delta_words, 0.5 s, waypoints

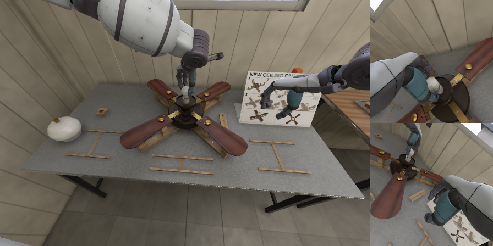R 340 346 380, 0 100 1, -38 -1 93, 43, tips 21 26 153, 34 90 154, 9 90 155. L 8 378 564, 1 100 1, 42 0 -91, 54, tips 22 -21 154, 34 -95 155, 9 -95 154. Base. Camera 620, 0 75 67, 100 0 0

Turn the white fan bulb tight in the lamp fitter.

R left 2 away 1 open 1t500499500i500500500m500500500 L right 1 down 3 away 1 tipnear 1 ccw 60 tipleft 1 open 1i500500500m500499500 B500500500
